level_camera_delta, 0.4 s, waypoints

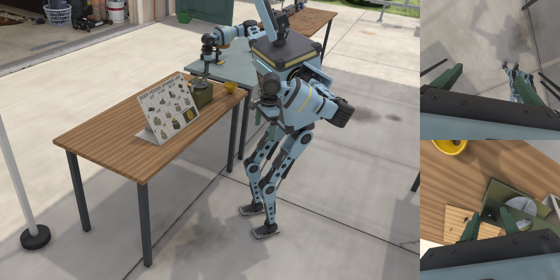R 24 925 2235, 0 100 0, 13 0 -99, 43. L 263 752 1220, 0 100 0, -34 0 94, 110. Base. Camera 1134, 3 55 83, 100 -5 0

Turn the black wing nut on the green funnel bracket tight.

R501501501500482500457 L500501500500500500500
